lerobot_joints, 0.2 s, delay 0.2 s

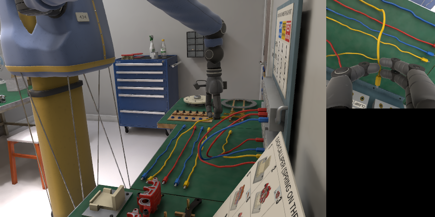R joints 94 18 -116 93 -68 -1 48, 777 -40 132, 4 -6 -100, -45 89 -7, 0, tips 0 -13 158, 15 6 160, -15 10 160. Torso joints 843. Base. Camera 1048 -1067 499, -42 86 -29, 90 43 -5
{"j1.pos": 93.8, "j2.pos": 18.1, "j3.pos": -115.6, "j4.pos": 93.3, "j5.pos": -68.4, "j6.pos": -1.1, "j7.pos": 47.8, "grip.pos": 0, "thumb_x.pos": 0.0, "thumb_y.pos": -13.5, "thumb_z.pos": 158.0, "index_x.pos": 15.2, "index_y.pos": 6.1, "index_z.pos": 160.0, "middle_x.pos": -15.2, "middle_y.pos": 9.6, "middle_z.pos": 159.7, "t1.pos": 842.6, "forward.pos": 0.0, "left.pos": 0.0, "turn_left.pos": 0.0}

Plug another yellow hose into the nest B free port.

{"j1.pos": 91.1, "j2.pos": 16.2, "j3.pos": -116.8, "j4.pos": 80.2, "j5.pos": -68.3, "j6.pos": -1.9, "j7.pos": 50.2, "grip.pos": 0, "thumb_x.pos": 0.0, "thumb_y.pos": -8.6, "thumb_z.pos": 155.9, "index_x.pos": 15.2, "index_y.pos": 1.8, "index_z.pos": 157.7, "middle_x.pos": -15.2, "middle_y.pos": 7.5, "middle_z.pos": 158.3, "t1.pos": 842.7, "forward.pos": 0.0, "left.pos": 0.0, "turn_left.pos": 0.0}
